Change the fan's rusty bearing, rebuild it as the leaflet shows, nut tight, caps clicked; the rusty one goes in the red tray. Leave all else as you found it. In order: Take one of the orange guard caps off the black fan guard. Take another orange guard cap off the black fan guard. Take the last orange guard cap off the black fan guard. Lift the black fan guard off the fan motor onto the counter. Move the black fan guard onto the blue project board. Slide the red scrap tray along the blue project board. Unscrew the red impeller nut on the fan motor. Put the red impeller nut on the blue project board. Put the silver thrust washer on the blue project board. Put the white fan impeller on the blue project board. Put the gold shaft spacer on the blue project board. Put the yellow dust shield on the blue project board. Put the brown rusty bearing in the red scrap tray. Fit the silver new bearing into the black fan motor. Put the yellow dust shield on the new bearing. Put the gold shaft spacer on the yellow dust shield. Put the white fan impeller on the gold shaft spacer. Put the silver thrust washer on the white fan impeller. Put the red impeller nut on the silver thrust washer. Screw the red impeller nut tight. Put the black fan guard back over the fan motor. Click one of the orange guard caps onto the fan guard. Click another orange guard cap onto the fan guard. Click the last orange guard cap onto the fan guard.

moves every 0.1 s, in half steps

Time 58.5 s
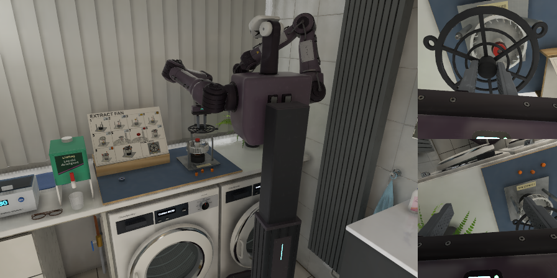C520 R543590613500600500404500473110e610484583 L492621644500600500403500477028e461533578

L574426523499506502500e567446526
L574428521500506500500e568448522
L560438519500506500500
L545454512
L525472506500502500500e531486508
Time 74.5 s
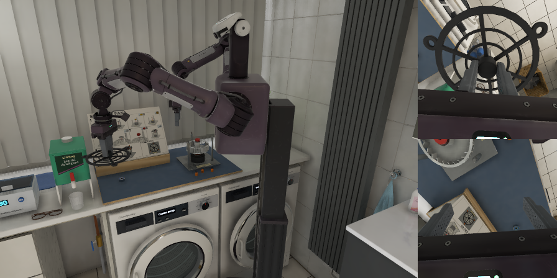C520 R458607613498600502504502400110e529504623 L403604498500600500484500401028e455519445

R496494416496502495500
R498496434
R498498452
R500498473
hold
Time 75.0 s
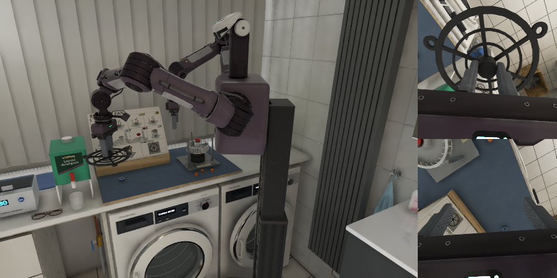C520 R457606600500600500503500400110e523504622 L403604498500600500484500401028e455519445

R502498497498500499500
hold
hold
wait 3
R501500498
hold
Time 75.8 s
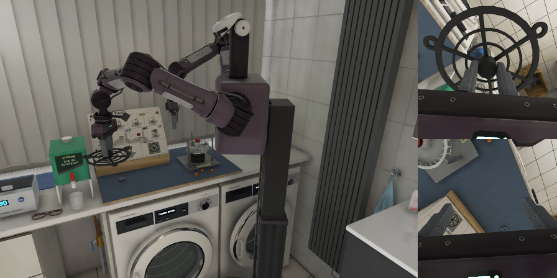C520 R457606600500600500503500400110e522504622 L403604498500600500484500401028e455519445

hold
hold
B500501499
B500503496
B499507491
B499511486
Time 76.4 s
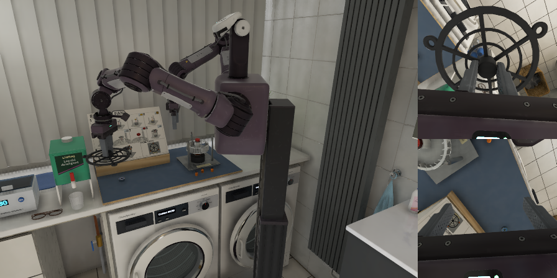C520 R458607600500600500501500400110e524504621 L402605499500600499482499402028e454519445

B499515482
R503496495 B499519477
B499523472
B499527468
B498530464
